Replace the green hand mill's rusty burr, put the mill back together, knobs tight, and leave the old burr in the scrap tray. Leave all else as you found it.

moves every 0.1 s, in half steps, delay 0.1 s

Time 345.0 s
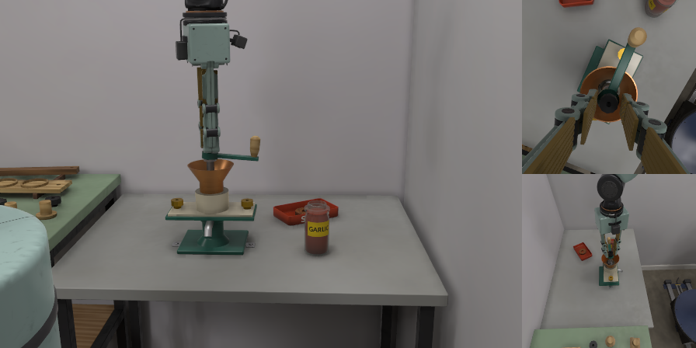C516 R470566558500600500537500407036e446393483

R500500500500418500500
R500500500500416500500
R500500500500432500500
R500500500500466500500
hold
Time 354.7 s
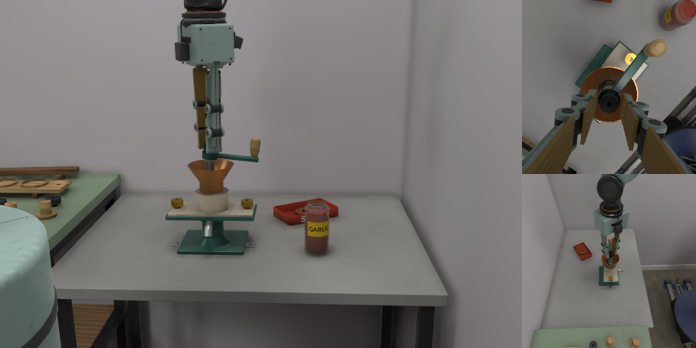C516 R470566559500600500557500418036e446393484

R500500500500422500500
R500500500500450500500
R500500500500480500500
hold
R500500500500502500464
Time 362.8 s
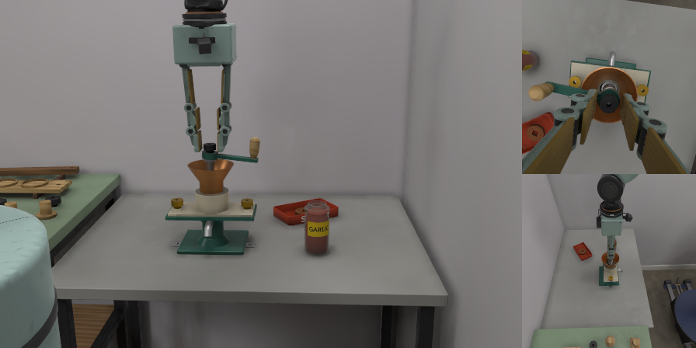C516 R470566559500600500400500493037e446393484

R500500500500418500500
R500500500499418498500
R500500500499418498500
R500500500500416500500
R502500499500418500500
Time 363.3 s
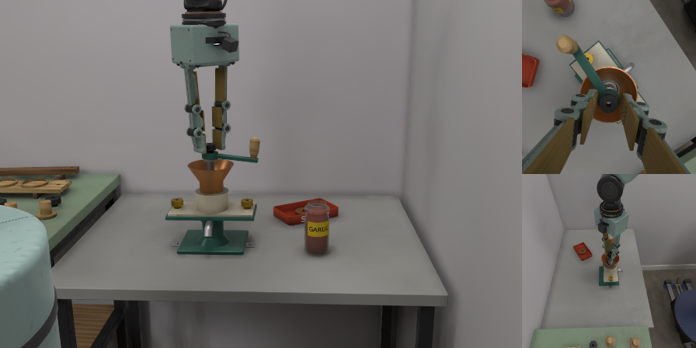C516 R470566559500600500434500425037e446393484

R500500500500418500500
R500500500500416500500
R500500500500416500500
R500500500500418500500
R500500500500418500500
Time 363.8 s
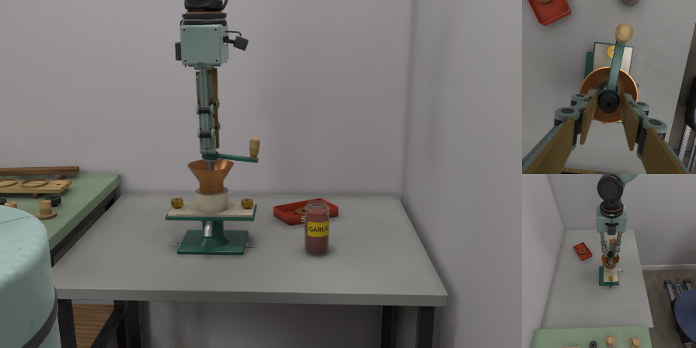C516 R470566559500600500507500400037e446393484

R500500500500418500500
R500500500500416500500
R500500500500418500500
R500500500500418500500
R500500500500420500500
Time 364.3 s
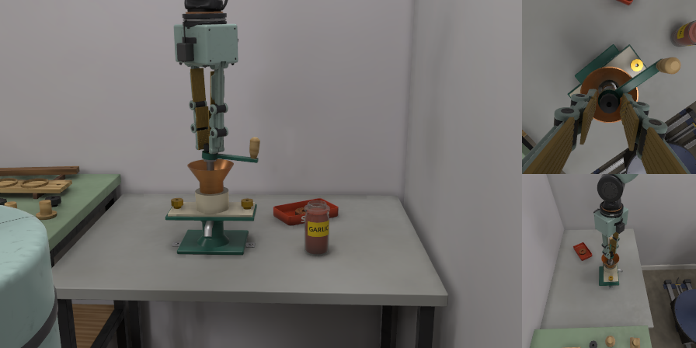C516 R470566559500600500580500440037e446393484

R500500500500448500500
R500500500500482500500
hold
R500500500500502500463
hold
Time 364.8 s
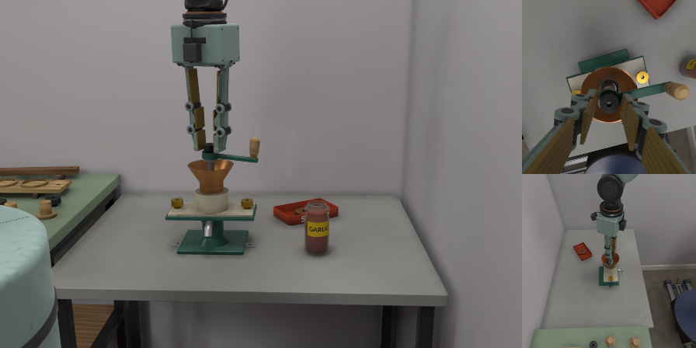C516 R470566559500600500588500453037e446393484

R500500500500500500500
hold
hold
hold
hold
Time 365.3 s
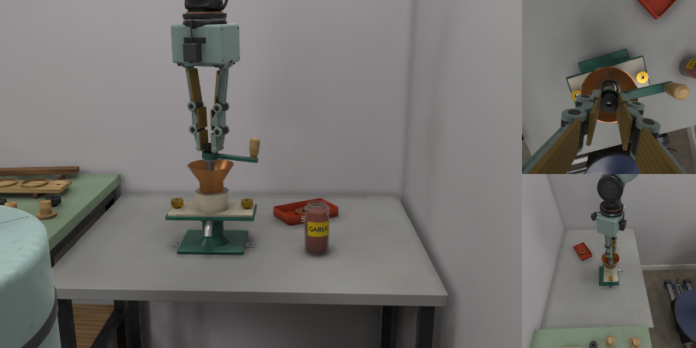C516 R470566558500600500588500453025e446393484

hold
R500500500500532500500
R500500500500566500500
R500500500500578500500
R500500500500578500500
R500500500500578500500
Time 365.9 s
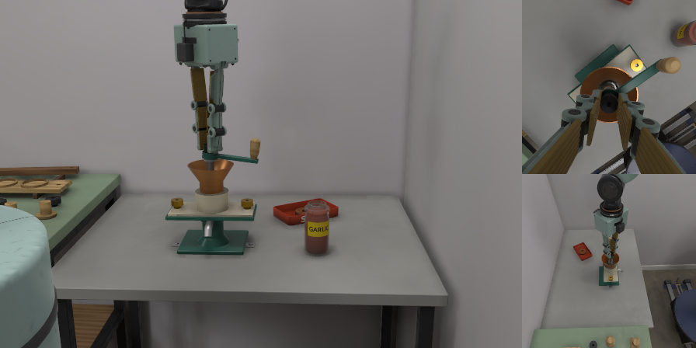C516 R470566559500600500552500414025e446393484

R500500500500578500500
R500500500500578500500
R500500500500578500500
R500500500500578500500
R500500500500578500500
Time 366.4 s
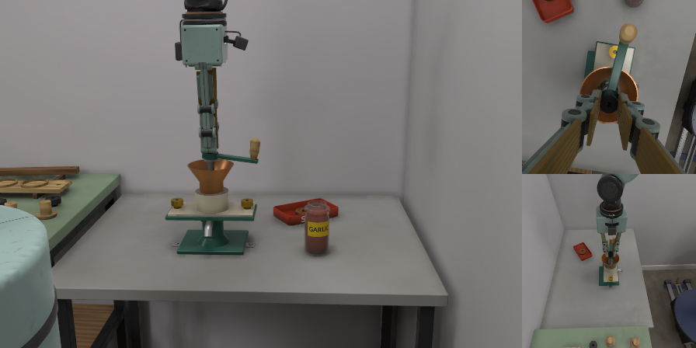C516 R470566559500600500481500402025e446394484

R500500500500578500500
R500500500500578500500
R500500500500578500500
R500500500500578500500
R500500500500578500500
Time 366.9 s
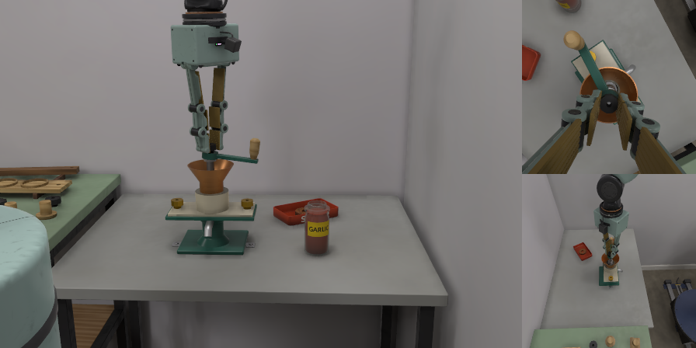C516 R470566559500600500420500440024e446394484

R500500500500578500500
R500500500500578500500
R500500500500572500500
R500500500500546500500
hold
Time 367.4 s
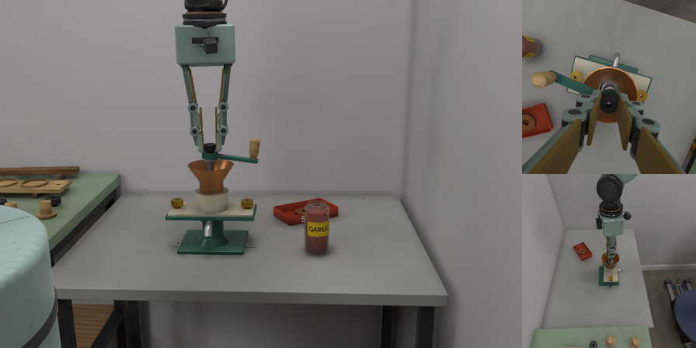C516 R470566559500600500400500500024e446394484

hold
hold
R500500500500530500500
R500500500502562499500
R500500500502574499500
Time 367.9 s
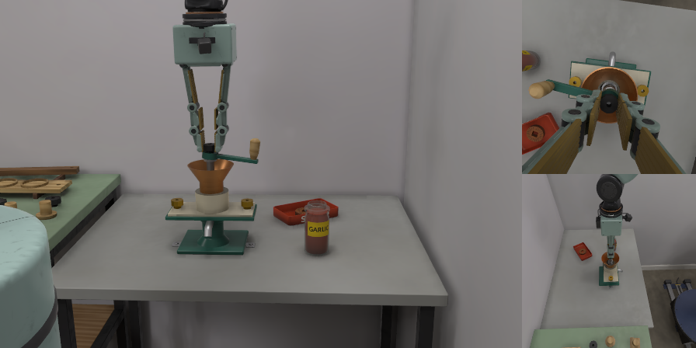C516 R470566559500600500403500523024e446394484

R500500500500568500500
R500500500500542500500
hold
hold
hold
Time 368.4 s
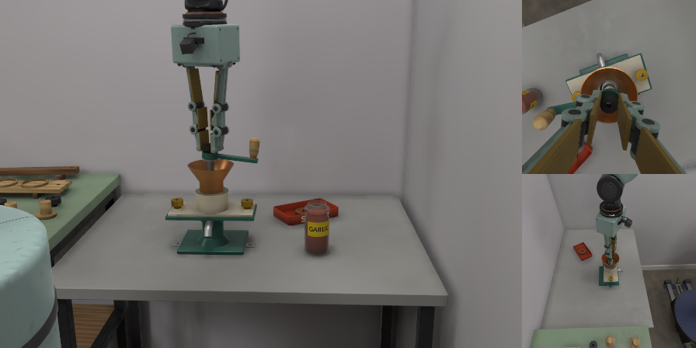C516 R470566559500600500415500553024e446394484

R500500500500506500500
R500500500500534500500
R500500500500562500500
R500500500500576500500
R500500500500580500500
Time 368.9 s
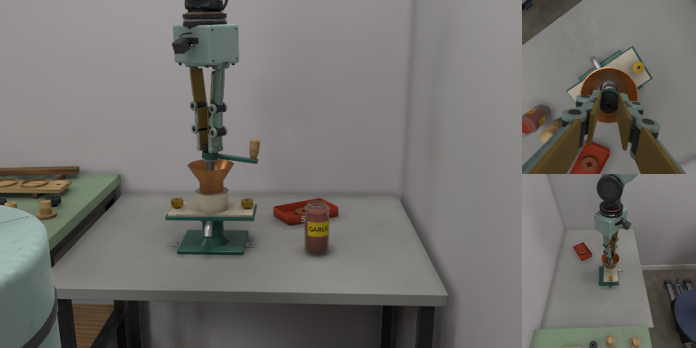C516 R470566559500600500441500581024e446394484

R500500500500580500500
R500500500500580500500
R500500500500580500500
R500500500500580500500
R500500500500580500500
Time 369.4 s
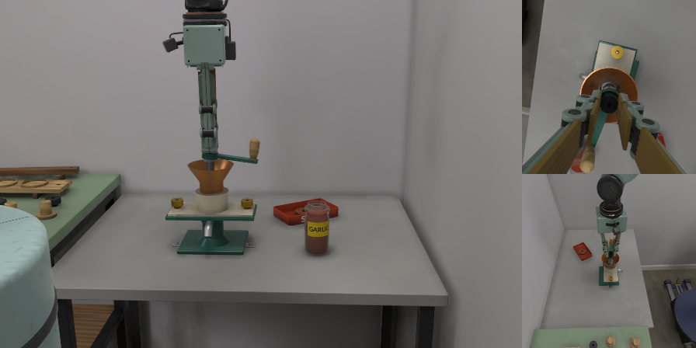C516 R470567559500600500513500599024e446394484

R500500500500580500500
R500500500500580500500
R500500500500580500500
R500500500500580500500
R500500500500580500500
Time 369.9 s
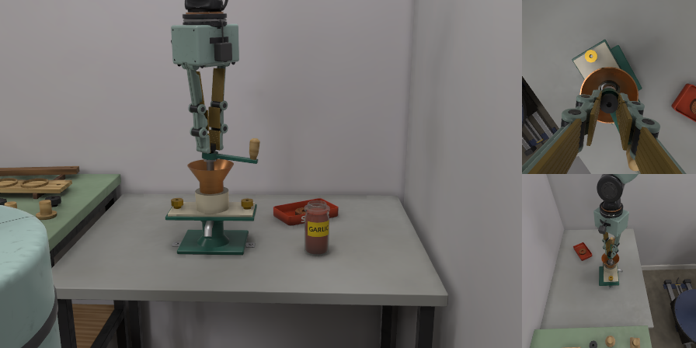C516 R470567559500600500582500557024e446394484

R500500500500580500500
R500500500500580500500
R500500500500580500500
R500500500500574500500
R500500500500546500500
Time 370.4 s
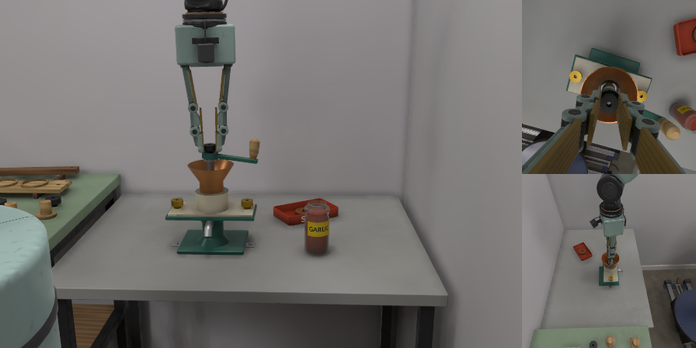C516 R470567559500600500600500495024e446394484

R500500500500518500500
hold
hold
R500500500500500500512
hold
hold
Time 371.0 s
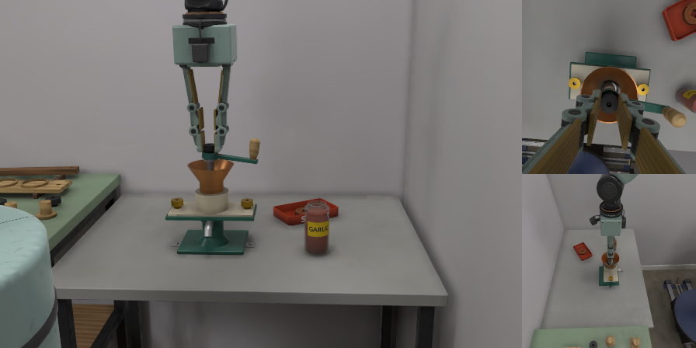C516 R470567559500600500599500488025e446394484

hold
R500500500500496500500
R500500500500468500500
R500500500500440500500
R500500500500426500500
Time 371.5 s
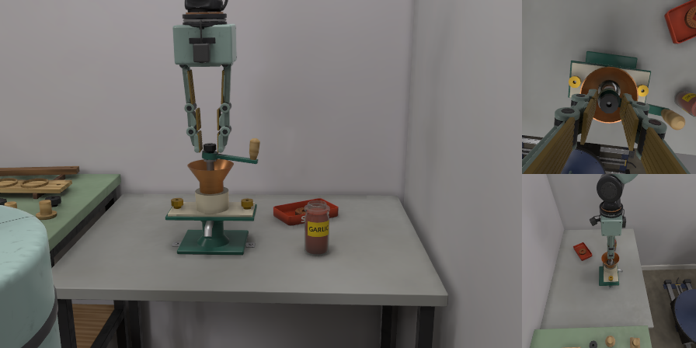C516 R470567559500600500600500504037e446394484

R500500500500422500500
R500500500500424500500
R500500500500424500500
R500500500500422500500
R500500500500424500500
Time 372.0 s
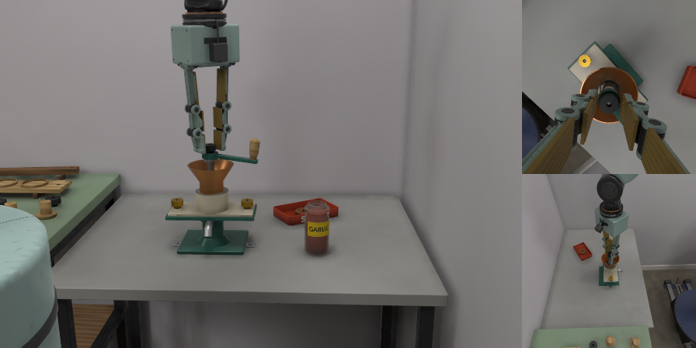C516 R470567559500600500573500569037e446394484

R500500500500424500500
R500500500500424500500
R500500500500424500500
R500500500500428500500
R500500500500456500500
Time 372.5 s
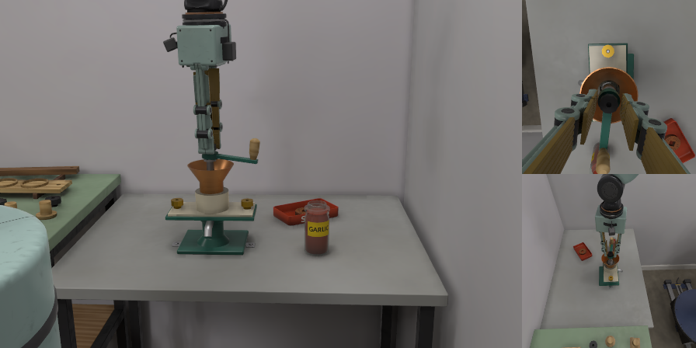C516 R470567559500600500509500600037e446394484

hold
hold
R500500500500500500463
hold
hold
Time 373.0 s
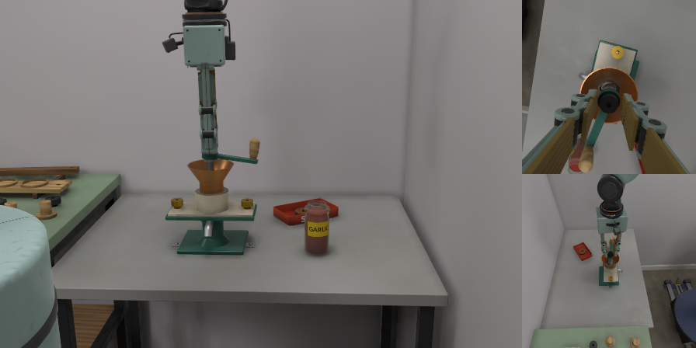C516 R470567559500600500496500600035e446394484

hold
hold
hold
hold
hold
R500500500500532500500
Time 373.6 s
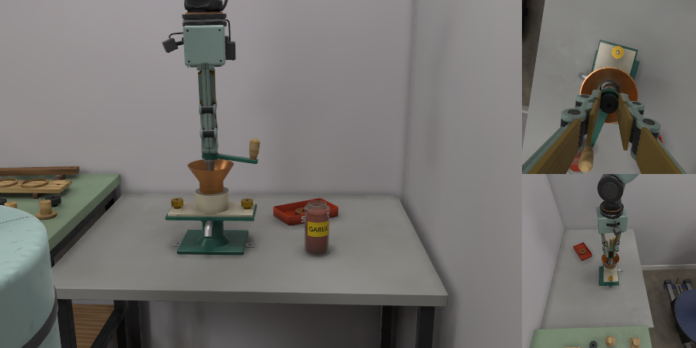C516 R470567559500600500496500600025e446393484

R500500500500562500500
R500500500500574500500
R500500500500574500500
R500500500500576500500
R500500500500572500500
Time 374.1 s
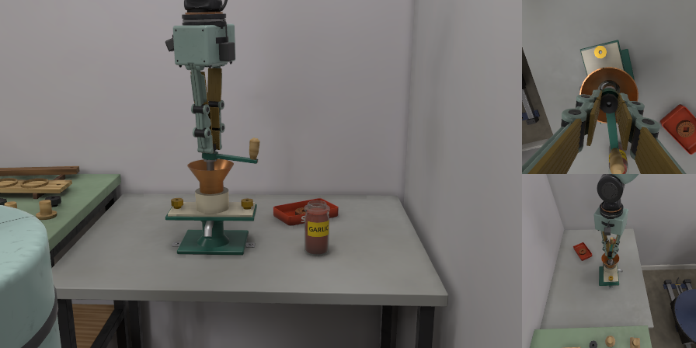C516 R470567559500600500556500583024e446394484

R500500500500546500500
hold
hold
R500500500500506500500
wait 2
R500500500500504500523
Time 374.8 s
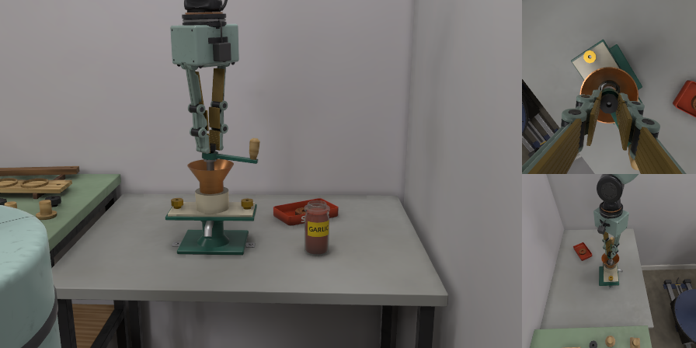C516 R470567559500600500570500571024e446394484

hold
hold
hold
hold
hold
hold
